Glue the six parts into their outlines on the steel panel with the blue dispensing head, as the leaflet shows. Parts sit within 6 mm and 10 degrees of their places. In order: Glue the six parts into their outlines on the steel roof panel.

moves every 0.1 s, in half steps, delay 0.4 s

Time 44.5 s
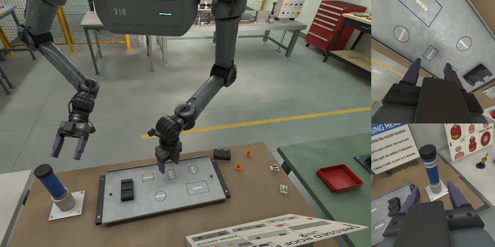C541 R401646359492545411400500509072e355571451 L496669372500600500428500431061e549596443

L592500547500468500500e473464576
L594502549500468500500
L594506549502468499500
L592512547500468497500
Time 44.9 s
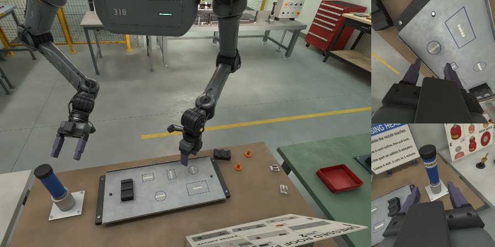C541 R401646359492545411400500509072e355571451 L519669384500600500449499414061e553587466

L588520545499470498500
L582524543500472500500e455496505
L558522533502480499500e476500497
L537514518502488499500e490502497
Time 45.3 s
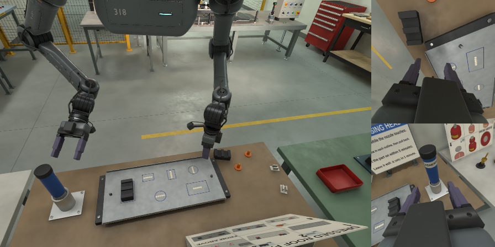C541 R401646359492545411400500509072e355571451 L537670394499600500469500405061e543582477

L517508507500494500500
hold
hold
hold
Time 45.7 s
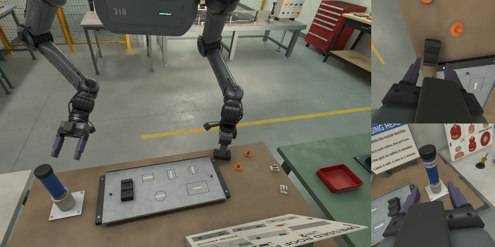C541 R401646359492545411400500509072e355571451 L554675403500600500489500401061e532580479

L499514498
L499532498500498500500
L499546498
L497552500500498500460
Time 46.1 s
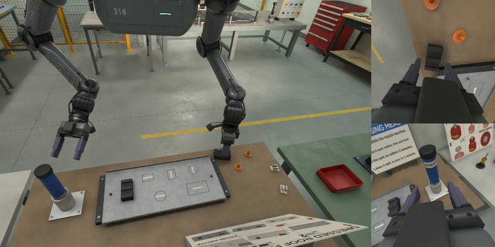C541 R401646359492545411400500509072e355571451 L556676404500600500492500400061e532580479

L500538500499500498460
L500518500499500498460
L501506502500500500500
hold
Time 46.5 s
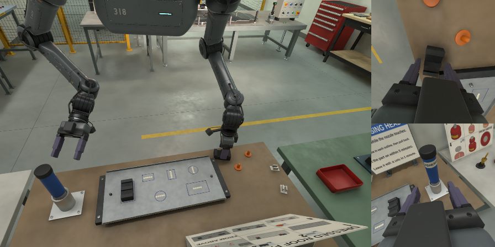C541 R401646359492545411400500509072e355571451 L556683404500600500493500400061e535582477

L499498498500500500460
L499498498500500500490
L500500500500500500490
L500500500500500500490
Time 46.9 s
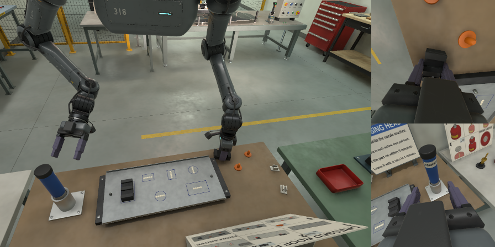C541 R401646359492545411400500509072e355571451 L556687404500600500493500400045e537583476

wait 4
L500486500
L500472500
L501458502
L499446498e479492512
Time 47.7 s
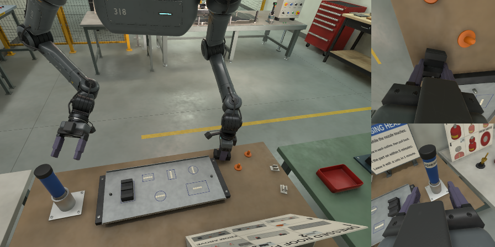C541 R401646359492545411400500509072e355571451 L556687404500600500493500400044e537583476

L487442482500494500500
L475446464500488500500
L459468439500486500500
L449490425500486500500
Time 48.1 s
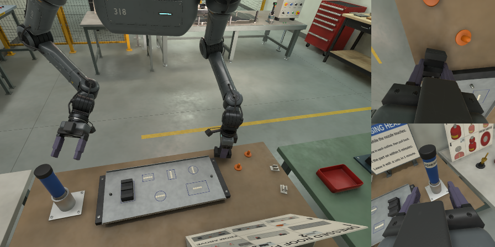C541 R401646359492545411400500509072e355571451 L556682404500600499493499400044e535581478

L446498418500486500500
L445500419500486500500
L445500419500486500500
L445500419500486500500
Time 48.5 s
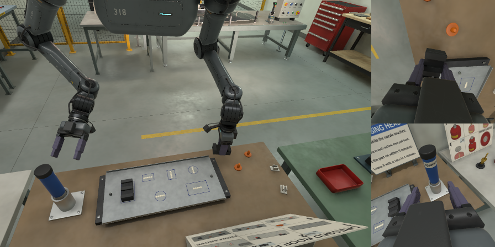C541 R401646359492545411400500509072e355571451 L550671396500600499500499400044e529583476

L444500417500486500500
L446502421498486501500
L453512430498488501500
R500500500 L461526442501492502500
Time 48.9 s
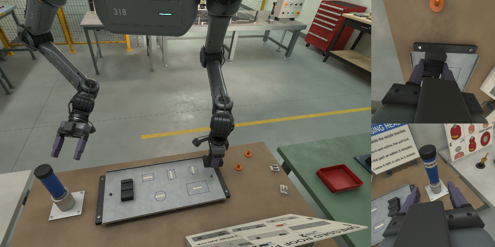C541 R401646359492545411400500509072e355571451 L539671378500600500511500401044e536590465

L477530465500496500500
L491526487e506504481
L500516503e507500495
Le502500499
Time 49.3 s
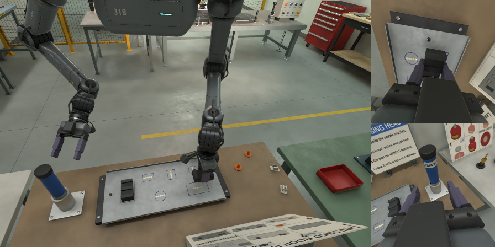C541 R401646359492545411400500509072e355571451 L527672361500600500521500402044e538596449

L499500498
hold
hold
L500508500
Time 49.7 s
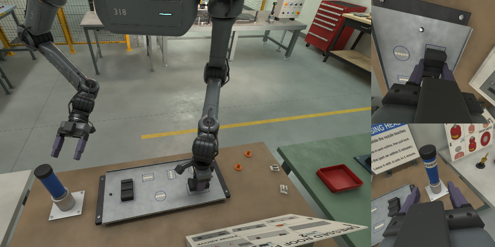C541 R401646359492545411400500509072e355571451 L524677357501600500523500403044e539597442

L500514500
L500516500
L500516500
L500512500
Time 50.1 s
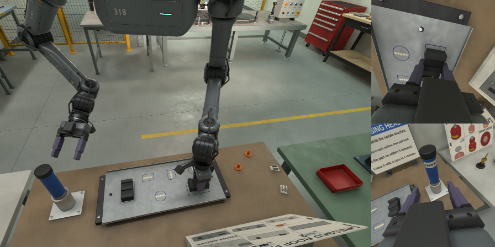C541 R401646359492545411400500509072e355571451 L524678356500600500523500403044e539597442

L500508500500498500511
L500506500
hold
hold
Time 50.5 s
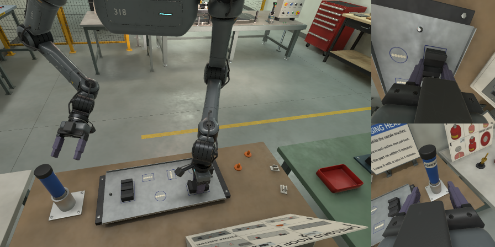C541 R401646359492545411400500509072e355571451 L524681356500600500523500403044e539598441

hold
L500500500
hold
hold
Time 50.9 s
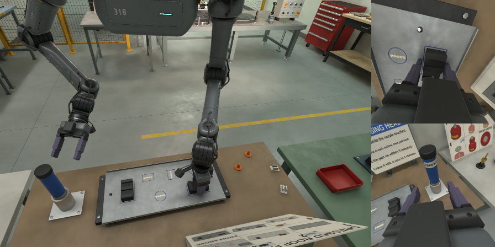C541 R401646359492545411400500509072e355571451 L524682356500600500524500403055e539598441

hold
L500488500
L500472500
L500456500
L504448502501502502480
L530456511500504500500
L558470520500506500500
L583486527502508499500
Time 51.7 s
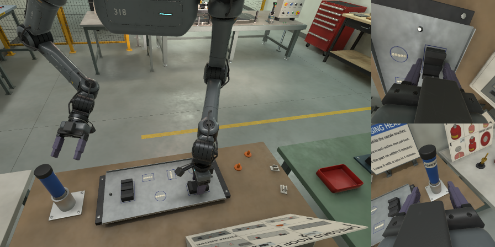C541 R401646359492545411400500509072e355571451 L524679356500600500524499403055e539598442

L592496530500508500500
L596500532500508500500
L596500532500508500500
L598500531502508499500
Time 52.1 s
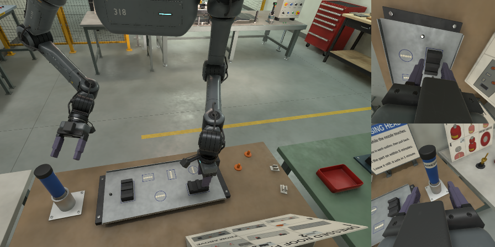C541 R401646359492545411400500509072e355571451 L531670359500600499521500402038e537596447

L596500532502508499500
L596500532499508498500e490506475
L596500532499508498500e498508470
L599498533502508499500e502508462
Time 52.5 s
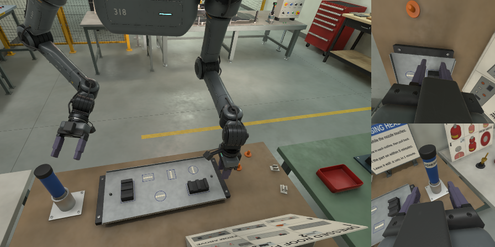C541 R401646359492545411400500509072e355571451 L554669366499600500514500401035e527595450

L595500530502508499500
L597500529500508500500
L599502533500508500500
L596508532502508499500
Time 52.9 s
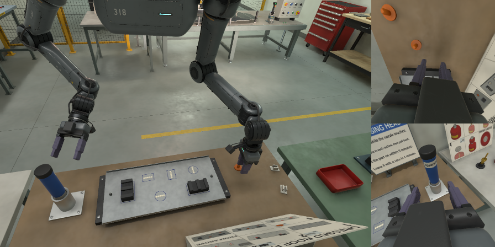C541 R401646359492545411400500509072e355571451 L573669373500600499508499400035e525596445

L594514532502506499500
L590520530500506500500
L579526525499506498500
L556522519500506497500e557494508
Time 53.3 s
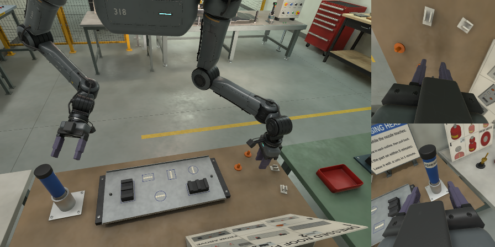C541 R401646359492545411400500509072e355571451 L597670380499600500501500400035e532599434

L534514513
L516508506
hold
hold
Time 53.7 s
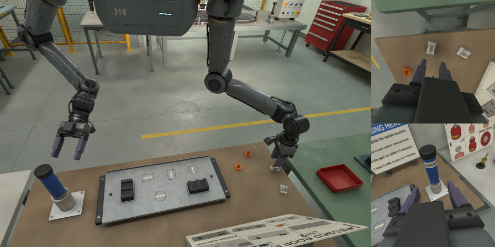C541 R401646359492545411400500509072e355571451 L613674386499600499497499400035e543599432

hold
L497506500
L496516501
L496530501
